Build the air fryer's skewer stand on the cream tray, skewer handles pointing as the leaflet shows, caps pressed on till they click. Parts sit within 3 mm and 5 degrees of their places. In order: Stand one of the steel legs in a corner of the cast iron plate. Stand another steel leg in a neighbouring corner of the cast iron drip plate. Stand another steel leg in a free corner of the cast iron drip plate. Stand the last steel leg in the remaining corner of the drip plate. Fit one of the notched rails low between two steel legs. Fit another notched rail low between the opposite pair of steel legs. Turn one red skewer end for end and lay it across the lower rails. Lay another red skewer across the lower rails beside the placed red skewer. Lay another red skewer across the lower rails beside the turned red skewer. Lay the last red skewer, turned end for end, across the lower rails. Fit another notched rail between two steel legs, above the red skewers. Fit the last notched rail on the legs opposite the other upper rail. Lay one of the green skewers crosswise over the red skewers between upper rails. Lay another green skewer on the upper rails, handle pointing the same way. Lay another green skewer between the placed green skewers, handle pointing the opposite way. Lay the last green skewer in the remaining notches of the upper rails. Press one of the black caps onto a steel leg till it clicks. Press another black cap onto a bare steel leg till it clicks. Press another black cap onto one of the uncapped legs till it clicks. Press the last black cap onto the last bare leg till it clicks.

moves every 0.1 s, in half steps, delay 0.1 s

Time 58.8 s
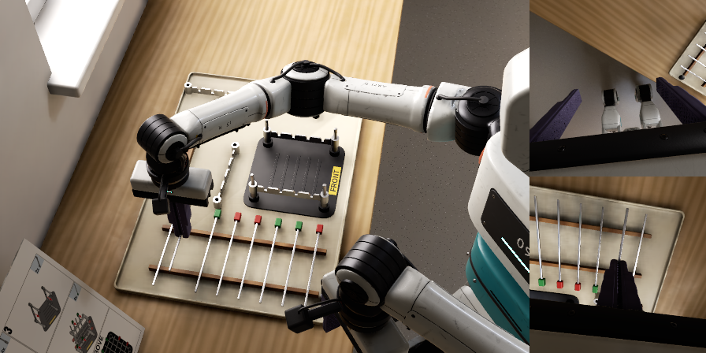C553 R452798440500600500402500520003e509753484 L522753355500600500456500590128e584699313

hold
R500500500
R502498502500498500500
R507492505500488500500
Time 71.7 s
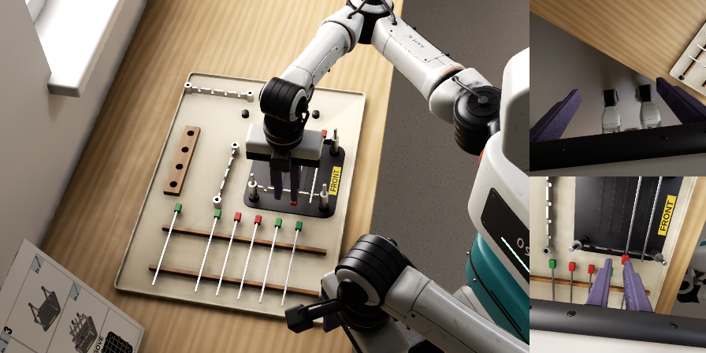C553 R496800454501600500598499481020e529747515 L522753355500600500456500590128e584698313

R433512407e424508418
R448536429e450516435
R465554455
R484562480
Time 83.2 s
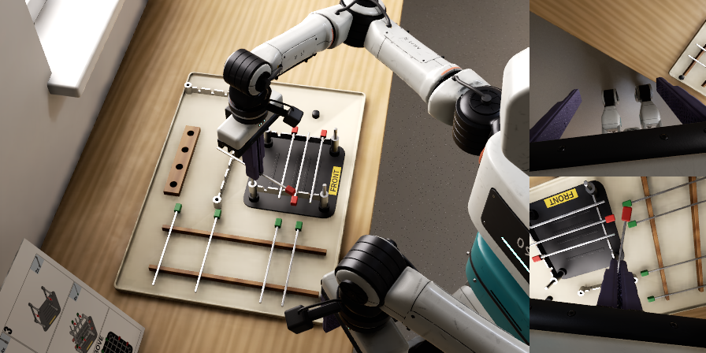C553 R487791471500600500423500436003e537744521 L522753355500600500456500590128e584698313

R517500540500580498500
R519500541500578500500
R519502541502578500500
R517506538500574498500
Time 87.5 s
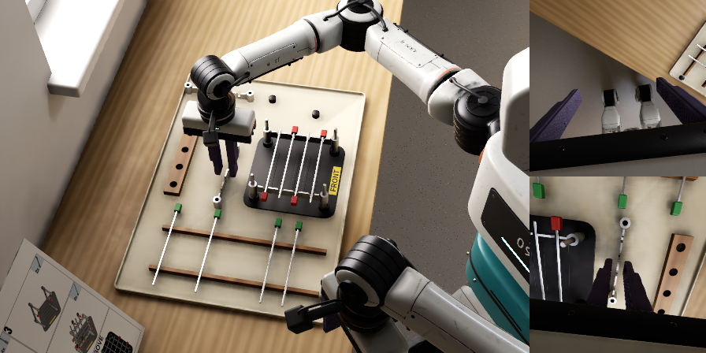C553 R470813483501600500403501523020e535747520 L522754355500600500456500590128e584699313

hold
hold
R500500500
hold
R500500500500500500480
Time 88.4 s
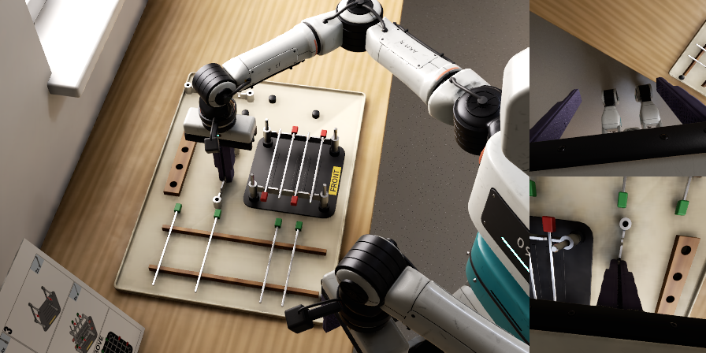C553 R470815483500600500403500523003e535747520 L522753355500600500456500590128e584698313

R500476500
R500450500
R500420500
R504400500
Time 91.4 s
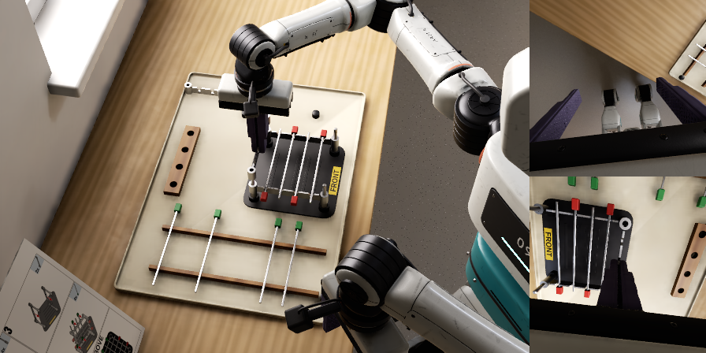C553 R487798487500600500402500520003e549743528 L522753355500600500456500590128e584698313

R500526500
R500518500
hold
R502502500
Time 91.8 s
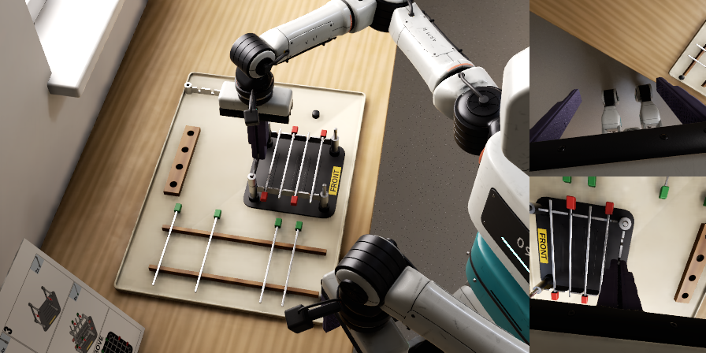C553 R487802487500600500402500520003e549743528 L522753355500600500456500590128e584698313

hold
hold
R500500500500500500517
hold
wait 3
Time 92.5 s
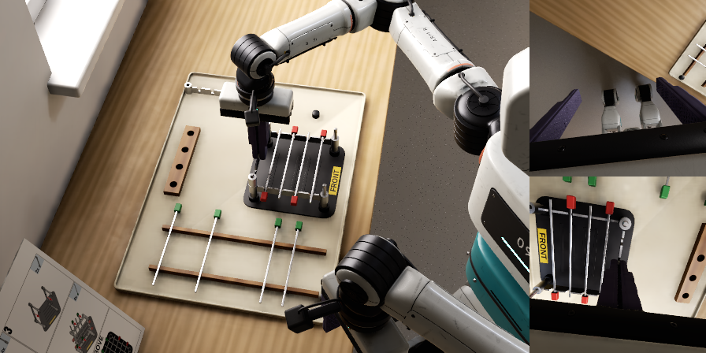C553 R487802487500600500402500520019e549743528 L522753355500600500456500590128e584698313

hold
R500496500
R500478500
R498460504500496500500
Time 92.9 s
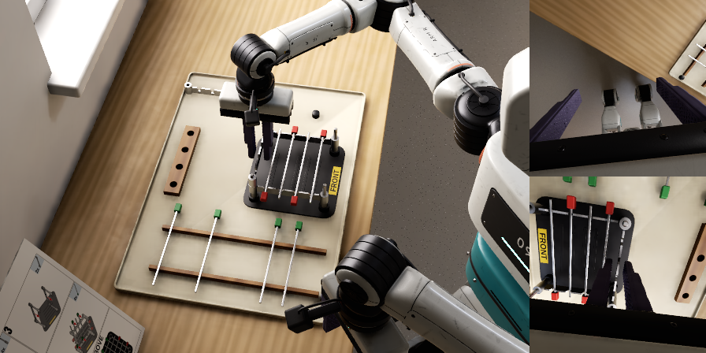C553 R487801487500600500402500520020e549743528 L522753355500600500456500590128e584698313

R489464523500480500500
R480482544500462500500
R469494571500442500500
R459500590500424500500
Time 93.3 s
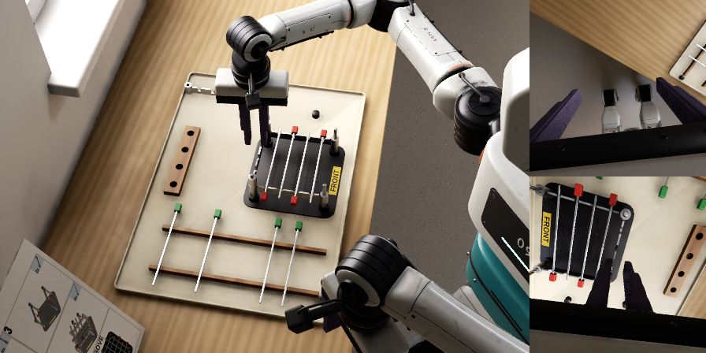C553 R484795494500600500400500499020e549743528 L522753355500600500456500590128e584698313

R455500599500416500500
R455500601502414502500
R455502601502414502500
R455508601502414502500
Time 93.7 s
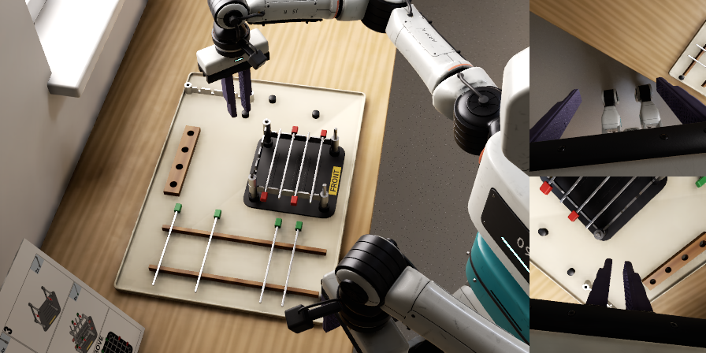C553 R473795518501600499425500434020e546743526 L522753355500600500456500590128e584698313

R456526597502416502500
R459546590502422502500
R467564568504442502500
R478572546504462502500
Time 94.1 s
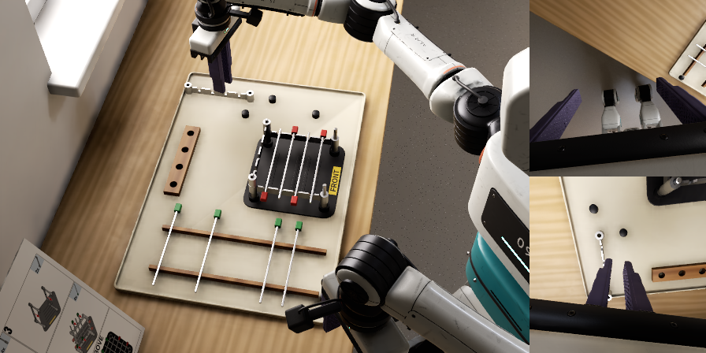C553 R465804537501600499471499404020e537746521 L522753355500600500456500590128e584698313

R489558523 L500500500
R495538507502494502500
R498524502
R500518500
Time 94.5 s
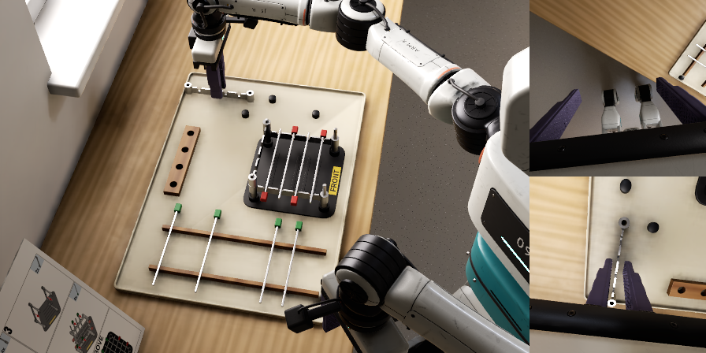C553 R464814540501600500480500402020e536748520 L522753355500600500456500590128e584698313

hold
hold
hold
R500500500500500500480
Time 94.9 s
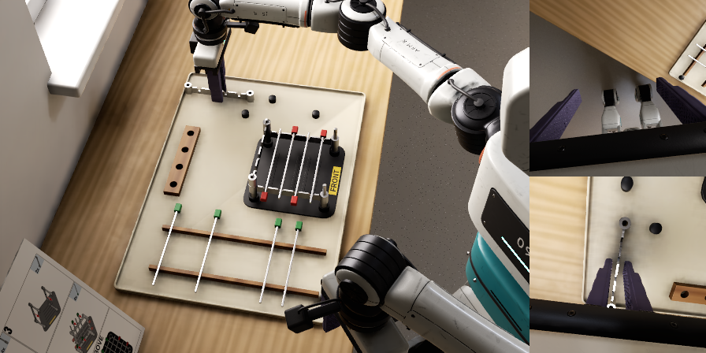C553 R464815540500600500480500402020e537748521 L522753355500600500456500590128e584699313

hold
hold
hold
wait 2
R498488500
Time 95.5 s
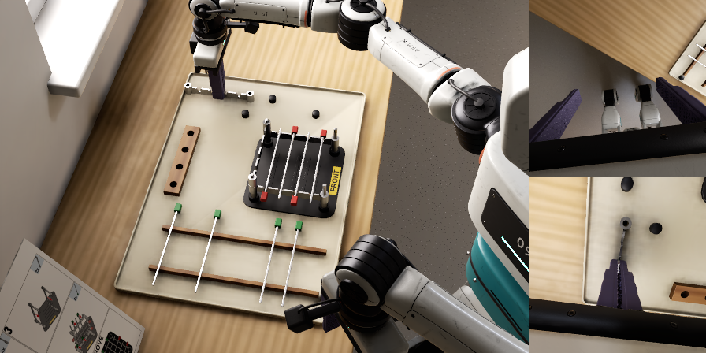C553 R464815540500600500480500402003e537748521 L522753355500600500456500590128e584699313

R498464500
R500434500
R502406500
R514402488500492500500
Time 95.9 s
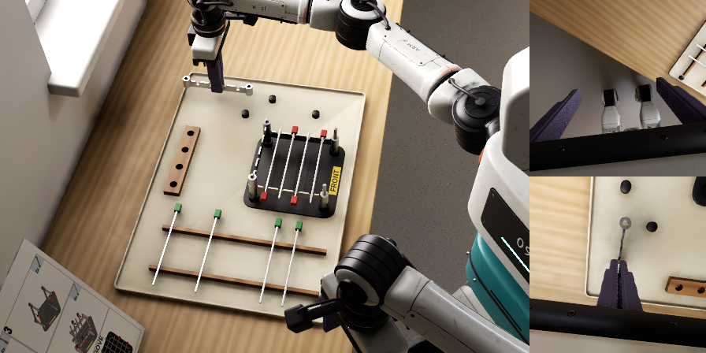C553 R464804540500600500480500402003e535746520 L522754355500600500456500590128e584698313

R530420467500476500500
R549446450502460500500
R567476430500448498500
R581496415498438498500
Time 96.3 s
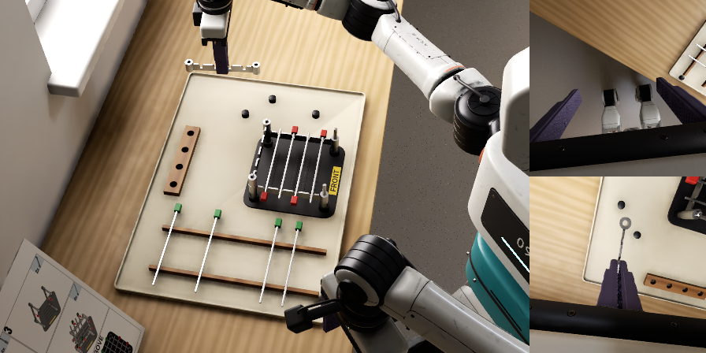C553 R472789531499600502502502400003e546743527 L522753355500600500456500590128e584699313

R590502408496432498500
R594502405497428496500e567494525
R595502403497428496500e558500517
R593500403496428498500e549500512
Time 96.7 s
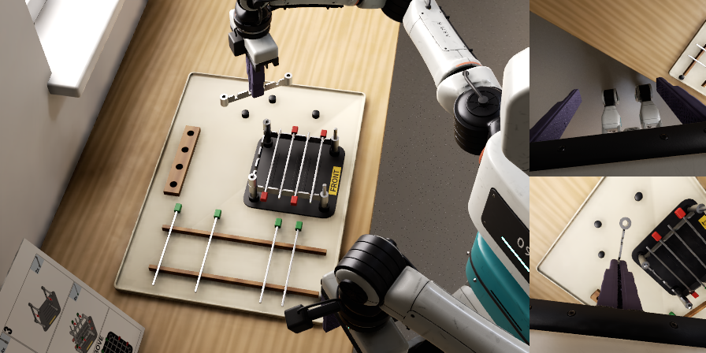C553 R491789511499600502551502414003e562741532 L522754355500600500456500590128e584699313

R592500405498428498500
R591500404499428496500
R588502408499432496500
R578502421499440496500
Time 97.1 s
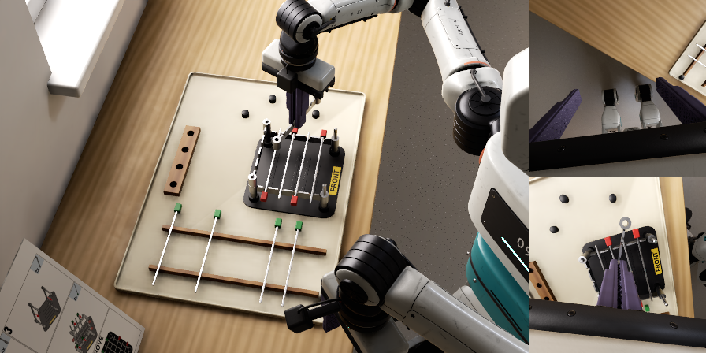C553 R510789491499600502588502453003e570741534 L522753355500600500456500590128e584699313

R558500443496456498500
R533504464496474498500e496508500
R514514484498488498500
R503516494
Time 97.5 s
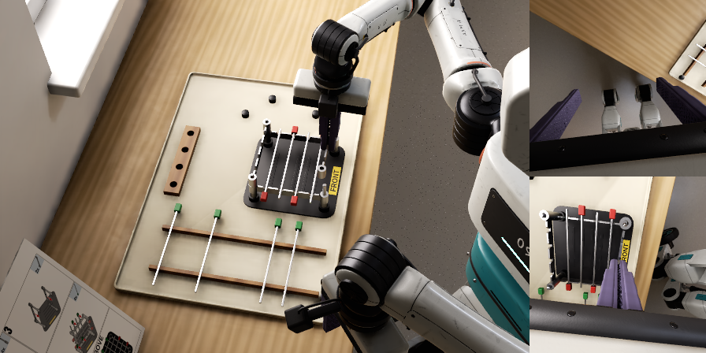C553 R521791480499600501598501480003e570742534 L522753355500600500456500590128e584698313

hold
R500502500
hold
hold
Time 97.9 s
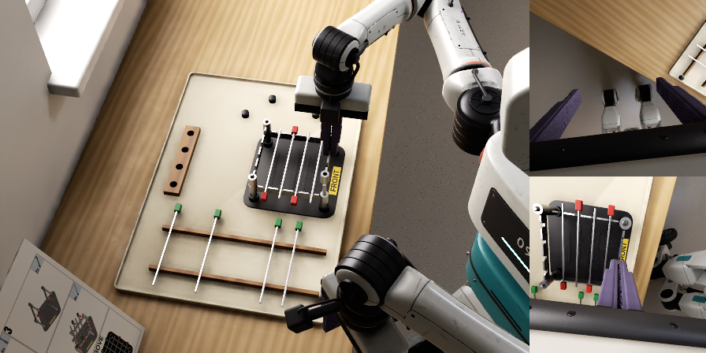C553 R521792480500600500598500480003e570741534 L522753355500600500456500590128e584699313

R500502498
R500506498
R500508498
R500510500
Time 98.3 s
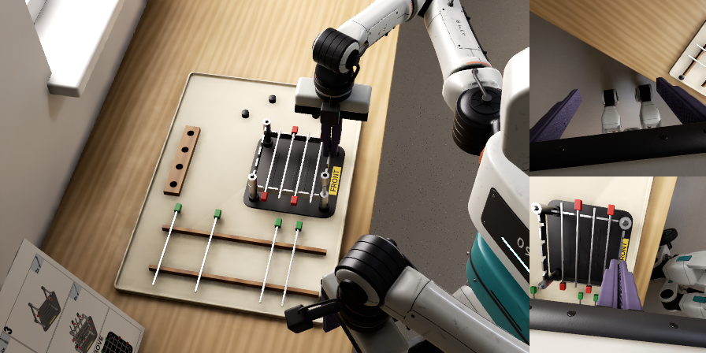C553 R521793480500600501598500480003e570741534 L522753355500600500456500590128e584699313

R500510500
R500510500
R500510500
R500512500
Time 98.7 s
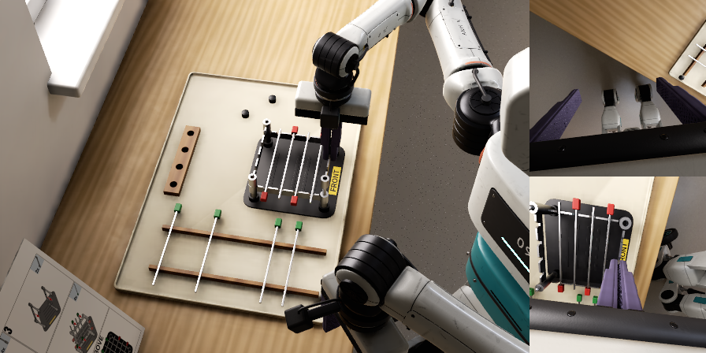C553 R521795480500600501598500480003e571741534 L522753355500600500456500590128e584699313

R500508500
hold
hold
R500514500
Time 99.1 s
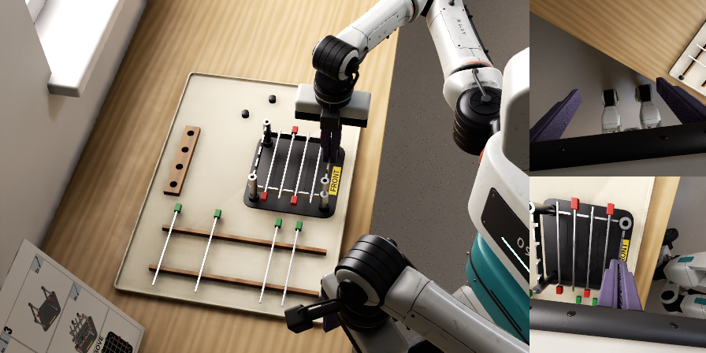C553 R521797480500600500598500480003e571741534 L522753355500600500456500590128e584699313

R500526500
R500526500
R500518500
R502508500
